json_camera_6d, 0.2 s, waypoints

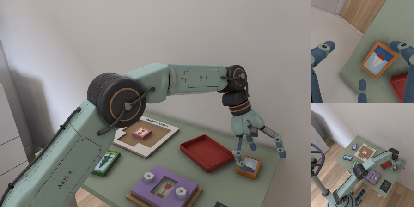R 314 158 733, 41 90 16, -73 22 65, 112, tips 0 -64 147, 56 32 146, -55 32 146. Base. Camera 534, -4 -90 -44
{"arm": {"position": [0.314, 0.158, 0.733], "rotation": [-0.551, 0.383, -0.741, -0.726, 0.218, 0.653], "gripper": 0.112, "thumb": [0.000, -0.064, 0.147], "index": [0.056, 0.032, 0.146], "middle": [-0.055, 0.032, 0.146]}, "base": [0.000, 0.000, 0.000]}

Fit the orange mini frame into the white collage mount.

{"arm": {"position": [0.315, 0.175, 0.741], "rotation": [-0.552, 0.383, -0.741, -0.725, 0.219, 0.653], "gripper": 0.113, "thumb": [0.000, -0.064, 0.147], "index": [0.056, 0.032, 0.147], "middle": [-0.055, 0.032, 0.146]}, "base": [0.000, 0.000, 0.000]}
